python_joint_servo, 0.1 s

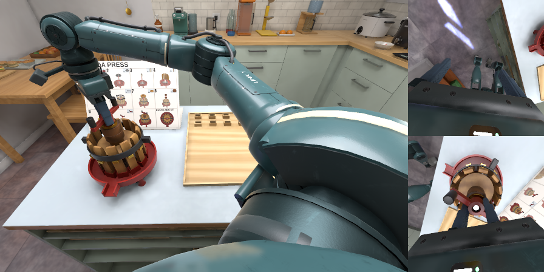R joints 97 32 -84 74 93 -101 -41, 550 -192 233, 0 -1 -100, 99 -11 0, 33. L joints 133 48 -109 102 -60 98 -128, 412 225 342, 0 0 -100, 0 -100 0, 110. Torso joints 375. Base. Head -50 41. Camera 83 -64 511, 49 -58 -66, -76 -65 0
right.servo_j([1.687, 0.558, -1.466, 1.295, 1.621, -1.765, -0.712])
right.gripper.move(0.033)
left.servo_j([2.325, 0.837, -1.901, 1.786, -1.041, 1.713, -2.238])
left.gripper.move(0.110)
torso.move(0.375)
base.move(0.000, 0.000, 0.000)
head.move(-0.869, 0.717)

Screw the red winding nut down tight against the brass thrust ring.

right.servo_j([1.682, 0.553, -1.458, 1.289, 1.612, -1.770, -0.385])
right.gripper.move(0.024)
head.move(-0.867, 0.717)
